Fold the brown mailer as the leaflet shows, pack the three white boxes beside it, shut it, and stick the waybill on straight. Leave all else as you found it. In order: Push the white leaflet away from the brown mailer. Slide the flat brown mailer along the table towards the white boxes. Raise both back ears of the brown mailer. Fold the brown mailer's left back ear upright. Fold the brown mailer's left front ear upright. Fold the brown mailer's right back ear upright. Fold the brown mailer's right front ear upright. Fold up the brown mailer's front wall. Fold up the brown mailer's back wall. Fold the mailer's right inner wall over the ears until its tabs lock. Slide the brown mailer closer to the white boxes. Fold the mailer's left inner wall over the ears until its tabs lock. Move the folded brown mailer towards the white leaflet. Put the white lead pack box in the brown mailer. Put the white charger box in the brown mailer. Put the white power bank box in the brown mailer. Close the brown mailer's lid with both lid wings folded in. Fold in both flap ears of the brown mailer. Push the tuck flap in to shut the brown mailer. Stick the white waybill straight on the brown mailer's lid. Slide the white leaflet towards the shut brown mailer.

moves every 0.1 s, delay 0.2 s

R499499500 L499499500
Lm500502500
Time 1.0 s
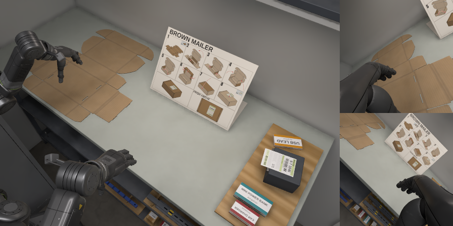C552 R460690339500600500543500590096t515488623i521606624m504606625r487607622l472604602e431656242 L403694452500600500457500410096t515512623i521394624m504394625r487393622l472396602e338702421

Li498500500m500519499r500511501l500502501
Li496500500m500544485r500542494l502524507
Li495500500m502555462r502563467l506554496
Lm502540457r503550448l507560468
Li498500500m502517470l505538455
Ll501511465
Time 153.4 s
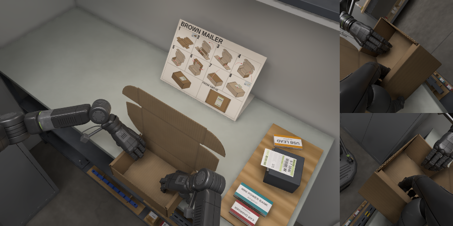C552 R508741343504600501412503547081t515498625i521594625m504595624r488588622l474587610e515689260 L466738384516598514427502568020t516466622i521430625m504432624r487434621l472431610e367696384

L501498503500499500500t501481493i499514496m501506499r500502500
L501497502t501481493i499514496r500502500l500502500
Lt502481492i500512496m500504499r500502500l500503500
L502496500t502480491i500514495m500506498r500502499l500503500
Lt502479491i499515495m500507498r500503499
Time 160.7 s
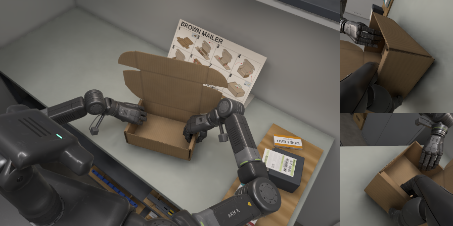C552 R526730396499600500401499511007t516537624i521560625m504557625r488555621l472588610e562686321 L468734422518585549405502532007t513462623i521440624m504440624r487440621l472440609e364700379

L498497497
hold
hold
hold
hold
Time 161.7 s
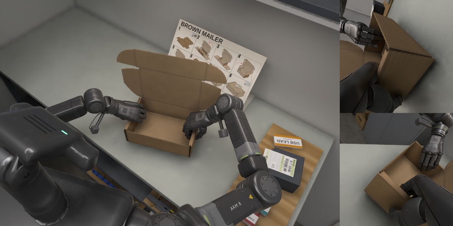C552 R526730398500600501400500510007t516537624i521560625m504557625r488555621l472588610e563686324 L467734423518585549405502531007t513463623i521441624m504440624r487440621l472440609e365700379

R504500484500504500500 L509500492500504500500
R507500474500507500500 L515500487500507500500
R509500468500509500500 L519500484500508500500
R510501466500510500500 L522500482500509499500
R509501465500509500500 L522500482500510499500
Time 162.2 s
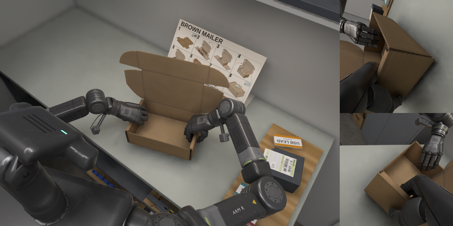C552 R528730393500600500401500514007t516537624i521560625m504557625r488555621l472588610e566686318 L470734421520585548406502535007t513463623i521440624m504440624r487440621l472440609e367700380

R509501465500509500500 L522500482500510499500
R508501466500509500500r500497499 L522501482500509500500
R509501466500510500500 L522501481500509500500
R508501467500510500500 L521501482500509499500
R507502472500508500500 L517502485500508499500
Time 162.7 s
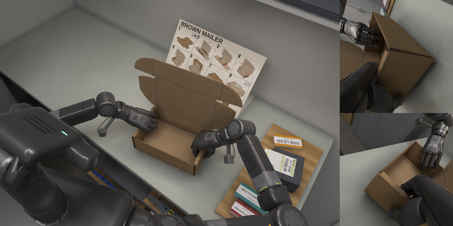C552 R533731378500600500404500528007t516537624i521560625m504557625r488554621l472588610e574683298 L480735414527585545412502548007t513463624i521441624m504440624r487440621l472441609e375701382

R504505479500506500500 L512504489500506499500t504473487m500507496
R502507488 L507507493
R500508495 L502508497
R499506499 L500506499
hold
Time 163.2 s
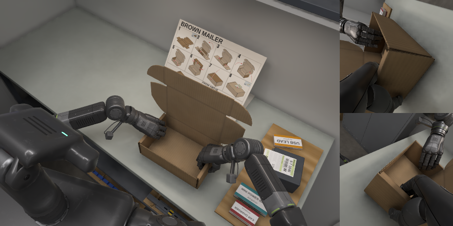C552 R537734365500600501409500541007t516537624i521560625m504557625r488555621l472588610e577677283 L489737407532585541419502559007t513463623i521441624m504440624r487440621l472441609e381702382

hold
L499499499500501500500
hold
hold
hold
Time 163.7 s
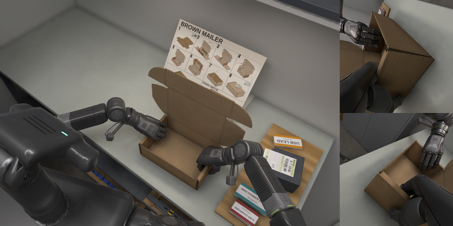C552 R537736364500600500409500541007t516537624i521560625m504557625r488555621l472588610e577678283 L489739407532585541419502559007t513463623i521441624m504440624r487440621l472441609e382703382

Rt500514495i500492497m500497498r500498499 Lt501486495i500506498m500504499r500501500
Rt500501500i500499500m500499500r500499500l500501500 Lt501500500i500501500m500501500r500501500l501500500
Rt500499500i500501500m500501500r500501500 Lt500501500i500499500m500499500r500499500l500499500
Rt500499500i500502500m500502500r500502500l500502499 Lt500501500i500498500m500498500r500498500l500498500
Rt500499500i500502500m500503500r500503500l500502499 Lt500501500i500498500m500497500r500497500l499497500
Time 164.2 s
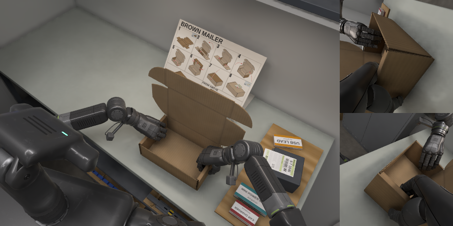C552 R537736365500600500409500541009t516535624i521560626m504558625r488555621l472588610e577678283 L489739407532585541420502560010t513465624i521440625m504440624r487440621l473440609e382703382

Rt500498500i500503500m500503500r500503500 Lt500501500i500497500m500497500r500496500l500496500
Rt500491500i500508500m500509500r500509500l500507498 Lt501511499i500491500m500491500r500491500l500489500
Rt499486500i500512500m500514500r500515500l501510496 Lt501513500m500493501l500491500
Rt499482500i500516500m500516500r500519500l500511495 Lt501509500i500495501l500493500
Rt500482500i500517500m500518501r500520500l500508496 Lt501503501
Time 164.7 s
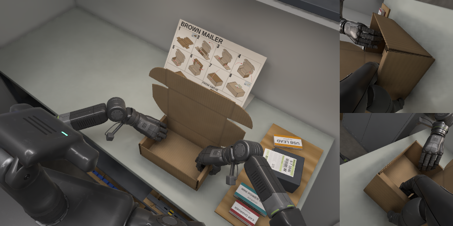C552 R537736365500600501409500541023t516528624i521567626m504565625r488562621l472594607e577678283 L489739407533585541420502560024t514471624i521433625m504433624r487432621l473432610e382703382

Rt500486500i500513500m500514500r500516500
Rl500503498
Lt500499500
hold
Lm500499500
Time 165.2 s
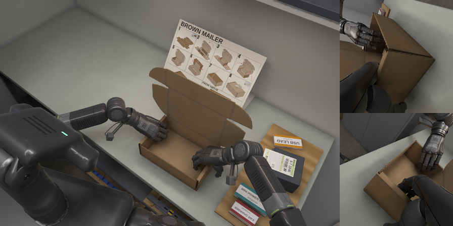C552 R537736365500600500409500541065t515507625i521587626m504587625r488587621l472603603e577678283 L489739407533585541420502560032t515477625i521430626m504430625r487429621l473427610e382703382

hold
R500485499 L499482500
R501460499500501500500 L498454500
R508445495501503500500l500502499 L494436502499498498500
R520447487502508500500l500501500 L485441503497497496500
R535461479503513499500l500499500 L476458506495495494500
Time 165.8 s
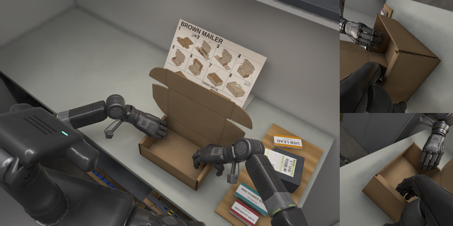C552 R537730365500600501409500541066t515506625i521588626m504588625r488588621l472602604e578676283 L489732407533585541420502560032t515477624i521430626m504429625r487429621l473427610e382701383

R548471473504518498500l500498501 L469472509493494492500
R556479471504520498500l500497502 L464481510492493491500
R559482475505522496500 L462485511492493490500
R560485486505524494500l500496502e488462467 L462486511492493490500
R561487497505527491500l500496502e491478480 L463486512492492490500
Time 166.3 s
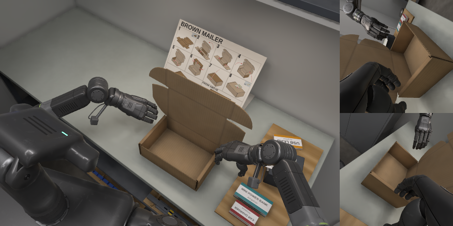C552 R555712355503600505420499560067t515506624i521588626m504588625r488588621l472601604e578656264 L478713410538585537416515552032t515477624i521430626m504429625r487429621l473427610e370695384

R563489511506529488500l500496502 L463486513492492490500
R564491523506531485500l500497501 L464485513492492490500
R563494533506532483500l500497501 L464487512492493490500
R561496541505532482500l500497501 L465487511492493491500
R558498546505531482500l500497501 L467488511492494491500e474495483
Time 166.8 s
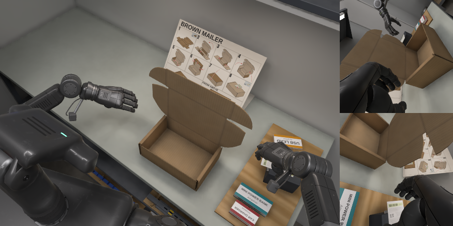C552 R587706356522597510455501589067t515506624i521588626m504588625r488588621l472594607e575646256 L461705415548582531415536538032t515477624i521430626m504429625r487429621l473427610e353696376

R556502551505530482500l500497501 L470489510493494492500
R549508556505525485500 L475491509494495493500
R536520563503517489500 L483494505496497496500
R523527564502510493500 L490496503498498498500
R512528557
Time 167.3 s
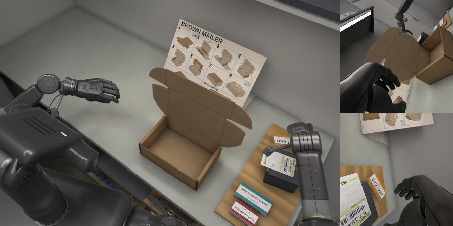C552 R616706377549587500503499600067t515506624i521588626m504588625r488588621l472590609e579669277 L446700419557578527418552524032t515477624i521430626m504429625r487429621l473427610e342694368

R505521542500501498500 L498499500
R500510522
R498503508
hold
hold
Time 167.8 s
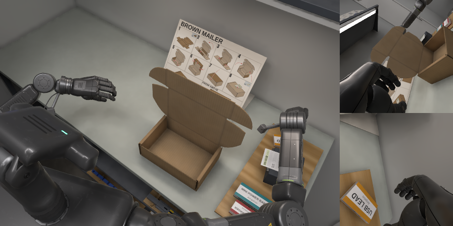C552 R623717400553585496512498599067t515506624i521588626m504588625r488588621l472590609e573682304 L444699420558577527418554521032t515477624i521430626m504429625r487429621l473427610e340694367

hold
hold
L499499499
R498499500 L499498498
hold
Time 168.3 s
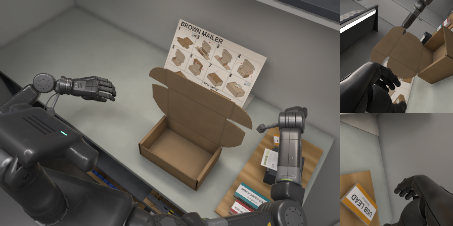C552 R623717401554584496511497599067t515506624i521588626m504588625r488588621l472590609e573682304 L444699420558577527418554521032t515477624i521430626m504429625r487429621l473427610e340694367

hold
hold
R499507499r500501500
R499518499
R498530499500501500500
R498535498
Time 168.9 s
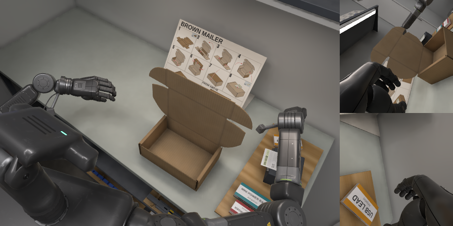C552 R622718401554584496511497599067t515506624i521588626m504588625r488588621l472590609e573683304 L444699420558577527418554521032t515477624i521430626m504429625r487429621l473427610e340694366

R498534499
R499529499500501500500
R499523499
R499519499
R499511499
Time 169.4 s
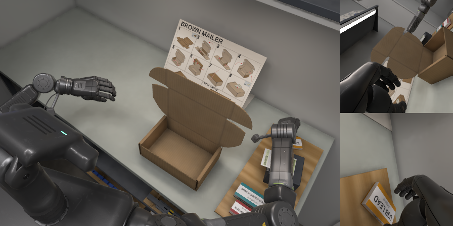C552 R622733401554584495513497599067t515506624i521588626m504588625r488588621l472590609e570688305 L444699420558577527418554521032t515477624i521430626m504429625r487429621l473427610e340694366

hold
R499499499
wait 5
R499498498
hold
hold
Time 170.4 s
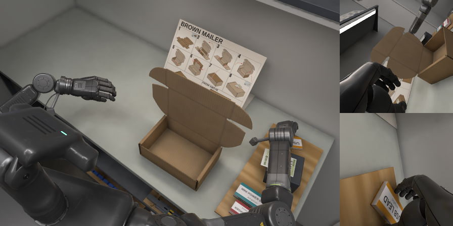C552 R622739400554584495513497599067t515506624i521588626m504588625r488588621l472590609e569690305 L444699420558577527418554521032t515477624i521430626m504429625r487429621l473427610e340694367

hold
Rt500502500i500499500m500497500r500497500l500496500
Rt500505500i500496500m500495500r500495500l500493500
Rm500495500r500495500l500494500
Rt500504500i500496500m500495500r500495500l500494500
Rt500504500i500496500m500495500r500495500l500494500
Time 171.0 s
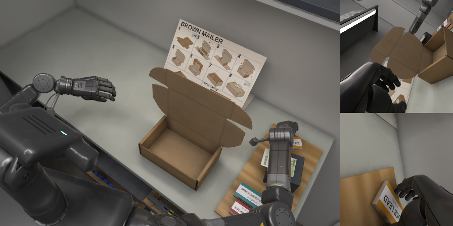C552 R622739400554584495513497599063t515508624i521586626m504585625r488586621l472585609e569690305 L444699420558577527418554521032t515477624i521430626m504429625r487429621l473427610e340694367

Rt500504500i500496500m500495500r500495500l500494500
Rt500504500i500496500m500495500r500495500l500494500
Rt500499500i500500499m500495500r500495500l500494500
Rt500499500m500495500r500495500l500494500
Ri500501500m500495500r500495500l500494500
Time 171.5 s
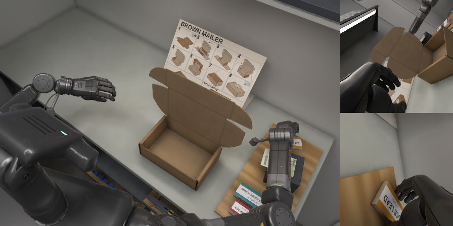C552 R622739400554584495513497599051t515513625i521581626m504577625r488577621l472575609e569690305 L444699420558577527418554521032t515477624i521430626m504429625r487429621l473427610e340694367

Rm500495500r500495500l500495500
R500499499m500498500r500495500l500495500 L499499499
Rt500506500i500497500m500499500r500501500l500506500
Rt500511499i500495500m500499499
Rt500514499i500494500m500497499
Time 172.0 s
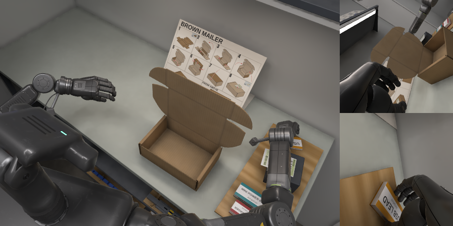C552 R622739400554584495513497599052t515511625i521582625m504574626r488569621l472566609e569690305 L444699420558577527418554521032t515477624i521430626m504429625r487429621l473427610e340694366

Rm500496499
Rt501513498i500493499m501492498r500498500l500499500
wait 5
R499497500
R499488500
R499475500
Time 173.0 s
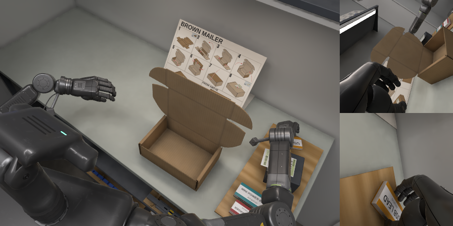C552 R622739400554584495513497599048t515514624i521579625m504575625r488570621l472573609e569690305 L444699420558577527418554521032t515477624i521430626m504429625r487429621l473427610e340694366

R500458499
R499446498
R498439495
R497440489
R494451474
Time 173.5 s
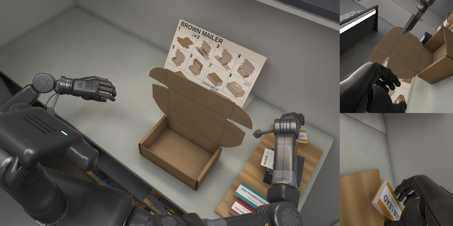C552 R622722400554584495513497599048t515514624i521579625m504575625r488570621l472573609e572686304 L444699420558577527418554521032t515477624i521430626m504429625r487429621l473427610e340694366

R491463460
R491477454500500500500
R492486460
R494493475
hold
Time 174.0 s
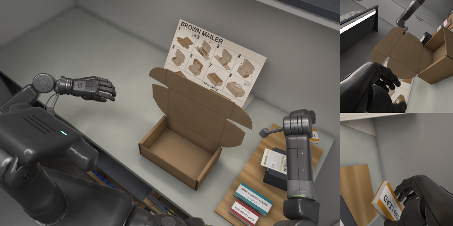C552 R619704385554584496513497599048t515514624i521579625m504575626r488570621l472573609e577677290 L444699420558577527418554521032t515477624i521430626m504429625r487429621l473427610e340694366

hold
hold
hold
hold
B500500499
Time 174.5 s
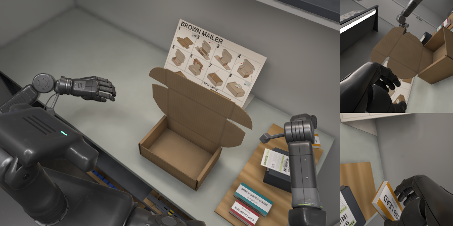C552 R618703381554584496513497599048t515514624i521579625m504575626r488570621l472573609e578674283 L444699420558577527418554521032t515477624i521430626m504429625r487429621l473427610e340694366

B496500489
B488500473
B481499455
B476499444
B475500440
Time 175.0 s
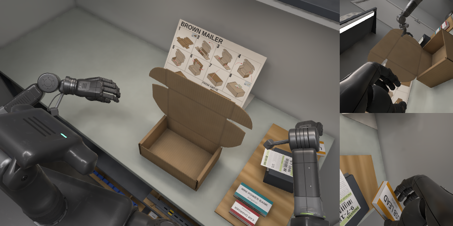C552 R622703370553584492518498598048t515514624i521579625m504575626r488570621l472573609e577674277 L449699418559577524419554525032t515477624i521430626m504429625r487429621l473427610e342694368

B476500445
B482500458
B490500476
hold
hold
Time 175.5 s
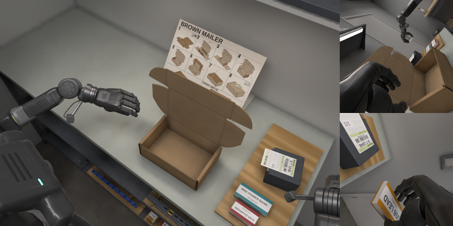C552 R628703325551584484535497594048t515514624i521579625m504575625r488570621l472573609e567674240 L467698403562577513425553540032t515477624i521430626m504429625r487429621l473427610e354694375

hold
hold
hold
hold
hold
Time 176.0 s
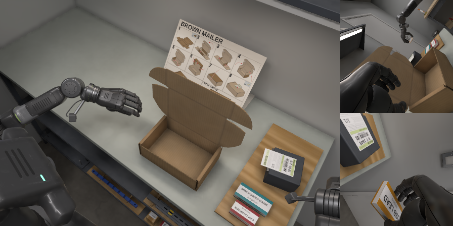C552 R629703323551584483536497593048t515514624i521579625m504575625r488570621l472573609e566674238 L468699403562577512426553540032t515477624i521430626m504429625r487429621l473427610e355694376

hold
hold
R483501505500492500500
R464503509500483500500
R442506515500473500500
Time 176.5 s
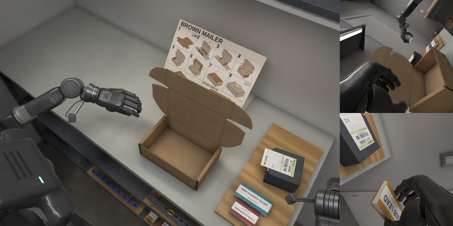C552 R628703323551584483536497593048t515514624i521579625m504575626r488570621l472573609e566674238 L468699403562577512426554540032t515477624i521430626m504429625r487429621l473427610e355694376

R430508519500467500500
R422509522500463500500
R421509523500463500500
R422509526500466501500
R424508530500469501500
